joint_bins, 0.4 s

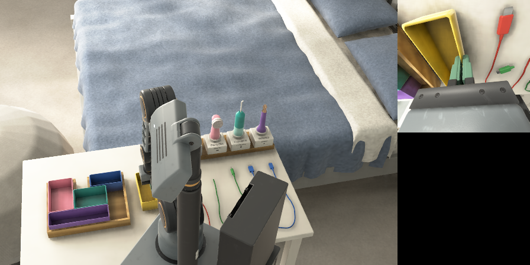R joints 42 37 129 0 14 4, 310 -224 848, 0 0 -100, -72 -70 0, 2. Torso joints 563. Base. Camera -405 783 2334, 34 -63 -70, -87 -49 3

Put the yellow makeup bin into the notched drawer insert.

124 98 136 128 150 132 0 128 128 128 128
